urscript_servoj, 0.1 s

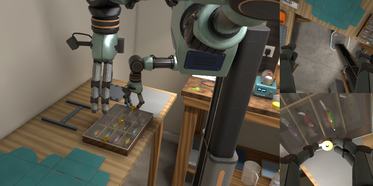R joints -30 20 120 17 -89 47, 256 -303 56, 0 0 -100, 80 -61 0, 33, tips 0 -26 145, 12 25 146, -12 25 147. L joints 11 117 140 -63 78 -46, 314 327 461, 0 0 -100, 0 -100 0, 126, tips 0 75 145, 12 -74 147, -12 -74 147. Torso joints 934. Base. Camera 230 903 763, 0 -89 -46, -100 -3 7
servoj([-0.5276, 0.3545, 2.1029, 0.3021, -1.5494, 0.8286]) # right
rq_move(188) # right
set_thumb([0.000, -0.026, 0.145]) # right
set_index([0.012, 0.025, 0.146]) # right
set_middle([-0.012, 0.025, 0.147]) # right
servoj([0.1990, 2.0424, 2.4382, -1.1046, 1.3585, -0.8026]) # left
rq_move(0) # left
set_thumb([0.000, 0.075, 0.145]) # left
set_index([0.012, -0.074, 0.147]) # left
set_middle([-0.012, -0.074, 0.147]) # left
set_torso([0.934])
set_base([0.000, 0.000, 0.0000])

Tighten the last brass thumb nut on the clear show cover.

servoj([-0.5310, 0.3604, 2.1023, 0.3054, -1.5437, 0.3254]) # right
set_index([0.012, 0.024, 0.146]) # right
set_base([0.000, 0.000, -0.0001])
